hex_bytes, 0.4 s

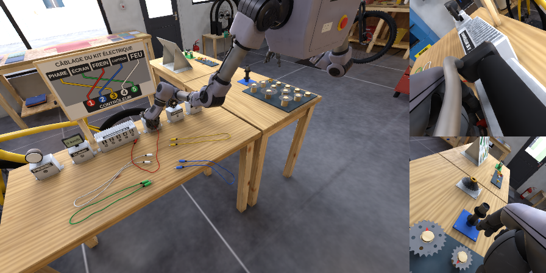R 426 459 1304, -2 100 -2, -55 1 84, 96, tips 15 -12 123, 26 105 124, 5 106 125, -16 106 122, -40 102 103. L -337 624 881, -1 100 1, 78 0 62, 5, tips 11 -35 124, 21 -55 125, 5 -55 125, -12 -43 56, -28 -40 51. Base. Camera 672, -5 63 77, 100 7 0

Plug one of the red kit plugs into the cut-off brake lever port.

8008008008008008000008008008008008008008008008008008008008008008007497E08278137A97EBFFF8008008008008008008008008008008008008008008008028007FE
